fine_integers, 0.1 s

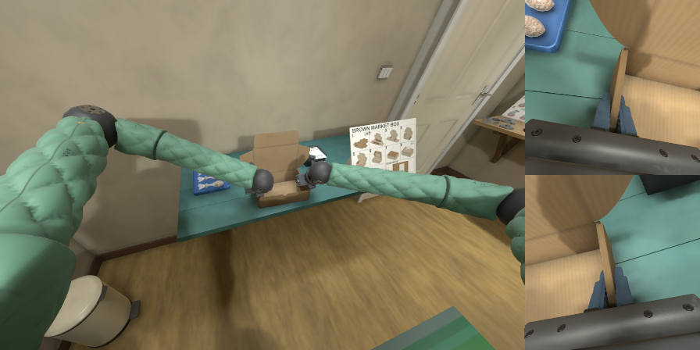R 803 -132 38, 58 18 -79, 30 -95 0, 10. L 735 87 41, 59 18 -79, 30 -96 0, 9. Base. Head 4 39. Camera 148 12 616, 77 6 -63, 8 -100 0
80344,-13180,3814,-28498,-4317,-9743,962,73464,8716,4105,-28474,-4295,-9800,879,0,0,0,764,6777

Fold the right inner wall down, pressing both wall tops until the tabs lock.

80315,-13113,3461,-28524,-4305,-9726,844,73439,8789,3836,-28500,-4302,-9752,819,2,-7,-1,762,6777
